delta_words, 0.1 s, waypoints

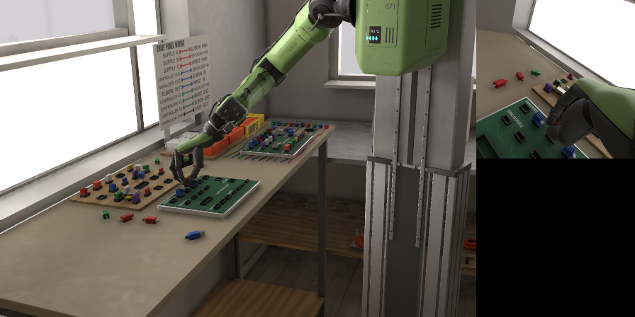R -160 490 1384, -14 97 -18, -99 -14 2, 3, tips 15 36 124, 23 50 124, 6 59 125, -10 43 56. Base. Camera 545, -1 30 95, 100 4 0

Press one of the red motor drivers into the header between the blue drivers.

R down 1 ccw 1 close 3t499510497i500499500m500491496r500500500 B500500500
